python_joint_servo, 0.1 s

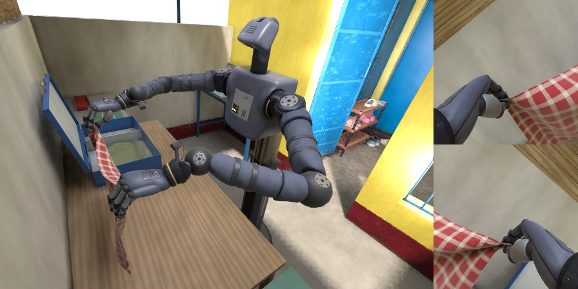R joints 75 44 -72 100 22 -50 62, 705 -159 404, 57 10 -82, 81 14 57, 0, tips 13 50 120, 20 54 126, 4 54 126, -12 47 122, -28 49 110. L joints 61 55 -56 101 29 -43 51, 694 265 390, 56 -11 -82, -82 7 -57, 0, tips 14 -47 122, 17 -56 126, 4 -52 124, -13 -49 121, -28 -52 109. Torso joints 821. Base. Camera 714 687 806, -49 -70 -52, -84 53 7
right.servo_j([1.303, 0.771, -1.261, 1.740, 0.389, -0.878, 1.077])
right.gripper.move(0.000)
right.move_thumb(0.013, 0.050, 0.120)
right.move_index(0.020, 0.054, 0.126)
right.move_middle(0.004, 0.054, 0.126)
right.move_ring(-0.012, 0.047, 0.122)
right.move_little(-0.028, 0.049, 0.110)
left.servo_j([1.057, 0.958, -0.973, 1.754, 0.510, -0.753, 0.884])
left.gripper.move(0.000)
left.move_thumb(0.014, -0.047, 0.122)
left.move_index(0.017, -0.056, 0.126)
left.move_middle(0.004, -0.052, 0.124)
left.move_ring(-0.013, -0.049, 0.121)
left.move_little(-0.028, -0.052, 0.109)
torso.move(0.821)
base.move(0.000, 0.000, 0.000)

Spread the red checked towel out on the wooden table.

right.servo_j([1.278, 0.753, -1.258, 1.710, 0.351, -0.871, 1.094])
right.move_thumb(0.019, 0.069, 0.109)
right.move_index(0.020, 0.035, 0.118)
right.move_middle(0.005, 0.044, 0.121)
right.move_little(-0.027, 0.049, 0.110)
left.servo_j([1.078, 0.936, -0.985, 1.716, 0.499, -0.748, 0.843])
left.move_thumb(0.019, -0.069, 0.109)
left.move_index(0.019, -0.038, 0.118)
left.move_middle(0.005, -0.046, 0.121)
